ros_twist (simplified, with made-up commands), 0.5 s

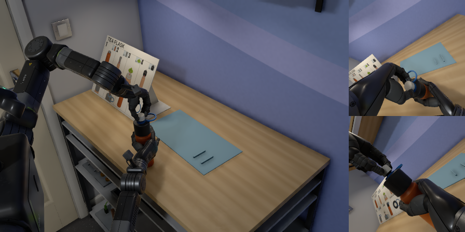R 414 334 116, -17 99 2, 98 16 12, 25, tips 25 39 122, 20 100 125, 3 59 122, -15 65 123, -31 111 98. L 428 298 224, -1 0 -100, -82 -57 1, 19, tips 16 -29 124, 23 -63 125, 6 -62 125, -10 -40 60, -21 -40 55. Base. Camera 277 -698 900, 22 79 -57, 95 -31 -6

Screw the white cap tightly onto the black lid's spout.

right_twist: {linear: {x: -0.001, y: 0.001, z: 0.000}, angular: {x: 0.00, y: 0.00, z: 0.00}}
right_gripper: {position: 0.010}
right_thumb: {thumb_x: 0.000, thumb_y: 0.000, thumb_z: 0.000}
right_index: {index_x: 0.000, index_y: 0.000, index_z: 0.000}
right_middle: {middle_x: 0.000, middle_y: 0.000, middle_z: 0.000}
right_ring: {ring_x: 0.000, ring_y: 0.000, ring_z: 0.000}
right_little: {little_x: 0.000, little_y: 0.000, little_z: 0.000}
left_twist: {linear: {x: -0.001, y: -0.001, z: 0.000}, angular: {x: -0.01, y: 0.01, z: -1.44}}
left_gripper: {position: 0.004}
left_thumb: {thumb_x: -0.001, thumb_y: -0.010, thumb_z: -0.003}
left_index: {index_x: 0.001, index_y: 0.004, index_z: 0.000}
left_middle: {middle_x: 0.000, middle_y: 0.005, middle_z: -0.001}
left_ring: {ring_x: 0.000, ring_y: -0.002, ring_z: -0.006}
left_little: {little_x: -0.001, little_y: -0.002, little_z: -0.005}
cmd_vel: {linear: {x: 0.000, y: 0.000}, angular: {z: 0.000}}
